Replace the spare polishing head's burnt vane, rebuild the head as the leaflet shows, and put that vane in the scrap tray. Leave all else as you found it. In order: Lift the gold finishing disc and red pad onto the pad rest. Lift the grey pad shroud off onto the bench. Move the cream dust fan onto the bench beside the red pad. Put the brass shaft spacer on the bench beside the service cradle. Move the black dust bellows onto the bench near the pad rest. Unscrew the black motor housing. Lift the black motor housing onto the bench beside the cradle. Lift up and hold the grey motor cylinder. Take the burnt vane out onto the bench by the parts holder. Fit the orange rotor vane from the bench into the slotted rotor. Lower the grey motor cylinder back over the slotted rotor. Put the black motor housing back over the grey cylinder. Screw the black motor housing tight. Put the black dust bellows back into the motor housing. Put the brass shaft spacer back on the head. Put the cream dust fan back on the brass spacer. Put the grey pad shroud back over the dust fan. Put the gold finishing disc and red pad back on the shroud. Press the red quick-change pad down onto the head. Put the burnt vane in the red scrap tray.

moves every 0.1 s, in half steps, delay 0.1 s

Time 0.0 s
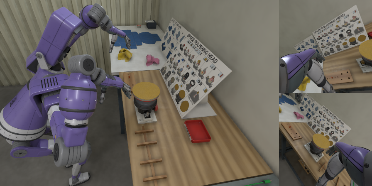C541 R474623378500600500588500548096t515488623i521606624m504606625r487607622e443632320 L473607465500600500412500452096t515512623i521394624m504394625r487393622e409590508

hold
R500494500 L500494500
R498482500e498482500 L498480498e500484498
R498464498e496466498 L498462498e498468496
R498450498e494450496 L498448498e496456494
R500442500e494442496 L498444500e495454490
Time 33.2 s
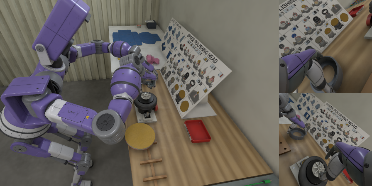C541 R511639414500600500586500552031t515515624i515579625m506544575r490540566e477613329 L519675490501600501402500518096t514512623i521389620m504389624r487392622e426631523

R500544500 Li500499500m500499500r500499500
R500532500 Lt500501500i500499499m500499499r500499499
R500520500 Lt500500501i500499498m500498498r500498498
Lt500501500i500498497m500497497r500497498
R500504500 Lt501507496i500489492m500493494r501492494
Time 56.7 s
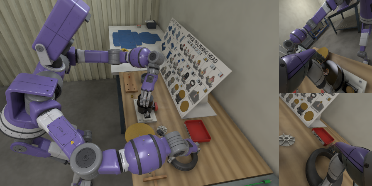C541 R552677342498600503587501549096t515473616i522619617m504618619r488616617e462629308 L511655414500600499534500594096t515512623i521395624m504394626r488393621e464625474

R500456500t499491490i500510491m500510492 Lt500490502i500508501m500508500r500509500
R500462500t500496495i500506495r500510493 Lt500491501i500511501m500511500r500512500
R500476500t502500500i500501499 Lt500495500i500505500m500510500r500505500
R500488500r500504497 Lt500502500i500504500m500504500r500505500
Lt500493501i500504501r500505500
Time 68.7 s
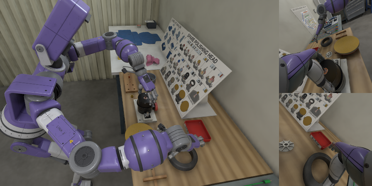C541 R552668342498600503587500549096t515465608i521628608m504629610r488629606e462626308 L511656413500600499429501570080t515500626i522405626m504405625r487411622e455607495

L502500500502392502500t501462498r501502500
L500500502502386502500t501463498i498525500
L500500502502380502500m500514499e534478407
Re500492498 L500500502501380504500
L500500502501382504500
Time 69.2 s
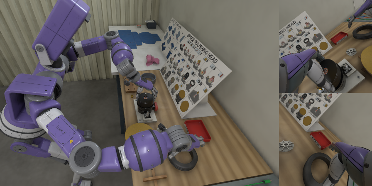C541 R552668342498600503587500549096t515465608i521628608m504629610r488629606e462626308 L511656413501600499402501481080t515500625i522405626m505405625r488411622e461602481

L500500502500382504500t500466499i498523500m500513500e518486389
L500500502500384502500t500484501i499511501m500506500r500501500
L500500502500382502500t499500500i501500500m500500501r500499500
L498500502500412502500t500501500i500499500m500499500
L498500500498458502500t500501500i500498500m500498500r500498500
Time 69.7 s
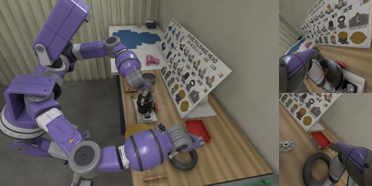C541 R552668342498600503587500549096t515465608i521628608m504629610r488629606e462625308 L512656414501600500467501406082t515502625i522405625m505405625r488411622e466602454

Lt500501500i499498500m500498499r500497500
Lt501502500i499497500m500497500r500496500
L502500502500500500500t501506499i499492499m500491500r500487500
Lt501508498i499494499
L500500500500506500500i499495499r500491500
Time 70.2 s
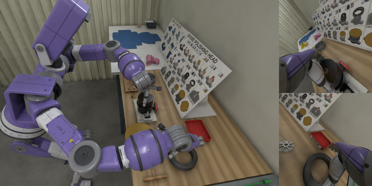C541 R552668342498600503587500549096t515465608i521628608m504629610r488629606e462625308 L511656414500600500485500401090t515505625i522401625m504401625r488406622e466604450

L500500500500542500500t500503499r500495500e498480530
L502500500500584500500i500499500e494464564
L500498502500610500500e489460587
L498500502500618500500
L498500500498618500500e479484604
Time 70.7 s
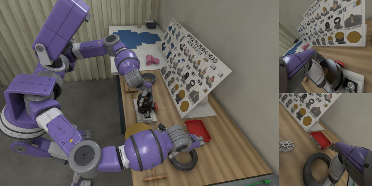C541 R552668342498600503587500549096t515465608i521628608m504629610r488629606e462625308 L512656414500600500441500420096t515512623i521394624m504394625r487393622e465598461

L500500500498616500500
L500498500498618500500e469506603
L500498500498616500500
L500500500498612500500
L502500500498604500500e477528558
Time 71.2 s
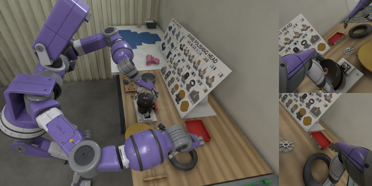C541 R552668342498600503587500549096t515465608i521628608m504629610r488629606e462625308 L511656414500600501401500511096t515512623i521394624m504394625r487393622e458598486

L502500500498596500500
L502500500498590502500
L504500500498590502500
L504498500498594500500e516572484
L502500500498600500500t500497501m500501500r500501500
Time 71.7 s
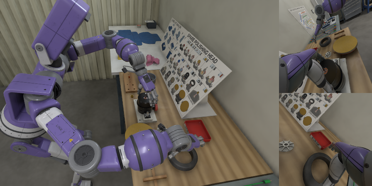C541 R552668342498600503587500549096t515465608i521628608m504629610r488629606e462625308 L511656414500600501444499583096t515512623i521394624m504394625r487393622e456606495

L500502500500606502500t500491501i500506501m500507500r500506500
L500500498500610500500i500511501m500512500r500512500
L498500498498586500500t500493500i500507500m500511500
L500500498498544500500t499495500i500505500m500505500r500503499
Lt499492501i500503501r500505500
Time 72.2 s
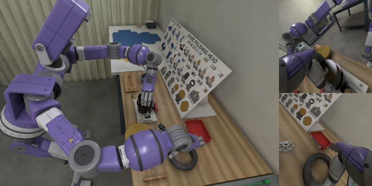C541 R552668342498600503587500549096t515465608i521628608m504629610r488629606e462625308 L511656414500600499523501597086t516504624i521403625m504403625r487402622e463618479

Lt499479502i500511502m500504501
L500500500502500500500t500470500i499516501m500508500
Lt500473500i499515501
Lt500471499i499517501m500510499r500501500
L500502500502470500500m500509500
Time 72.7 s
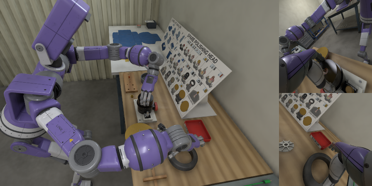C541 R552668342498600503587500549096t515465608i521628608m504629610r488629606e462625308 L511656414500600499533501594080t516500625i521405626m504405625r488408622e464617477

L500502500502426500500t500473500i499516501e477496570
L500502500502396500500i499515501m500508500
L500502500500394500500t500474500
L500502500500398500500e471458553
L500502500500400500500
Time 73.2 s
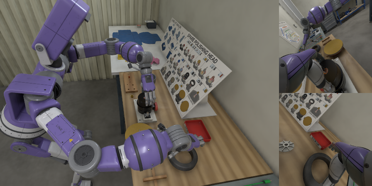C541 R552668342498600503587500549096t515465608i521628608m504629610r488629606e462625308 L511656414500600500474500596080t515500625i521405626m504405625r488409622e458615491

L500502500500404500500e493460507
L500502500500404502500
L502502500500402502500
L502502500502394502500
L502502502502388502500
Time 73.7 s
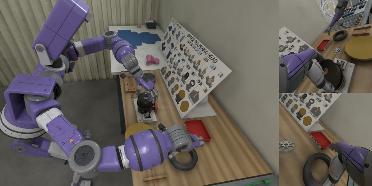C541 R552668342498600503587500549096t515465608i521628608m504629610r488629606e462625308 L511656413500600499409500542080t514500625i522404625m504404625r488409622e457606493

L502502502502382502500t502474500m500510500e531484411
L502502502502382502500
L500502502502382502500e529494395
Re500498500 L500504500502384502500e516476389
L500502500502382502500t500487501i499508501m500504500e510480386
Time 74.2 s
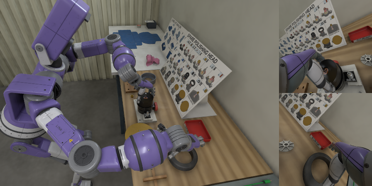C541 R552668342498600503587500549096t515465608i521628608m504629610r488629606e462625308 L511656413501600499423500437080t516500625i522405625m504405625r488409622e464603471

L500502502500382502500t499500500i501500500m500500501
L500502502500408502500t500501500i500499500m500499500r500499500
L498502500500454502500t500501500i500498500m500498500r500498500
Lt501501500i499498500m500498499r500497500
Lt501501501i500497500m500497500r500496500
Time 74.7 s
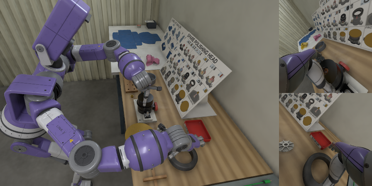C541 R552668342498600503587500549096t515465608i521628608m504629610r488629606e462625308 L511656414500600500485500401085t515504624i522403625m504403625r488408622e466603450

Lt501508499i500494499m500491500r500488500
L502500500500520500500t500508498i500493499r500488500
L502500500500564500500e498478548
L500500502498600500500r500496499e492460580
L498500502498614500500t499501500i499500500
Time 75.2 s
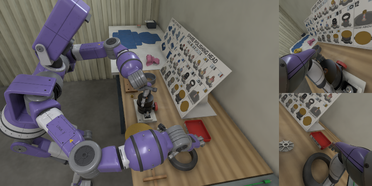C541 R552668342498600503587500549096t515465608i521628608m504629610r488629606e462625308 L512656413500600500457500410096t516512623i522394624m504394625r487394622e466601454

L498500502500616500500e482478600
L500500500500618500500
L500500500498616500500e471500603
L500498500498616500500
L500498500498612500500
